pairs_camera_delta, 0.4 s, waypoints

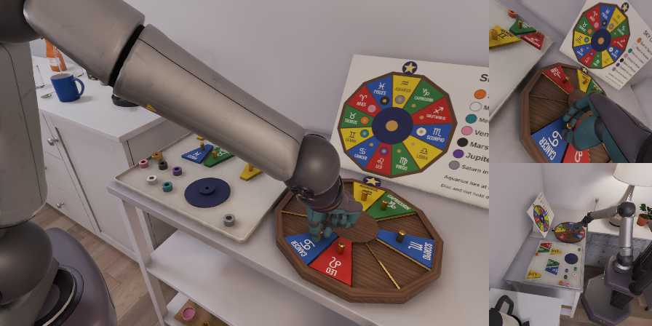R 147 133 551, -2 85 52, 70 -36 62, 11, tips 15 33 125, 24 60 126, 7 57 126, -10 42 59, -22 40 53. Base. Camera 462, -3 -84 -55

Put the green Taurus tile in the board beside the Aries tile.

position x=-11 y=-34 z=-5 rotation rx=+0.3 ry=+1.3 rz=+0.2 grip=+16 thumb thumb_x=+0 thumb_y=-7 thumb_z=+0 index index_x=-1 index_y=+8 index_z=+0 middle middle_x=+0 middle_y=+10 middle_z=+0 ring ring_x=+0 ring_y=-2 ring_z=+5 little little_x=+0 little_y=+0 little_z=+4 | base forward=+0 left=+0 turn_left=+0.0
